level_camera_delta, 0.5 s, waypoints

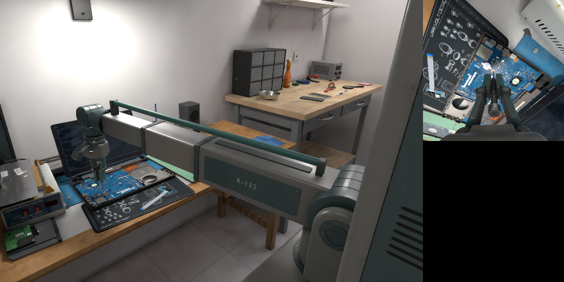R -396 492 846, 0 100 -5, -98 1 21, 9. Base. Camera 576, 0 38 92, 100 -1 0

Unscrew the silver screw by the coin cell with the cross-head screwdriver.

R498508498499446503491 B500500500
